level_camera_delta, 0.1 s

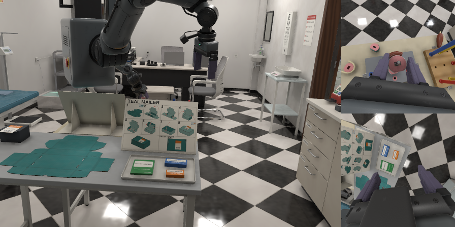R 137 164 1153, 3 97 23, 44 19 -88, 94. L -172 492 2070, 28 71 65, 92 0 -40, 43. Base. Camera 681, 1 28 96, 100 -4 0

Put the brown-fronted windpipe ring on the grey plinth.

R500500500 L500527500500500500490
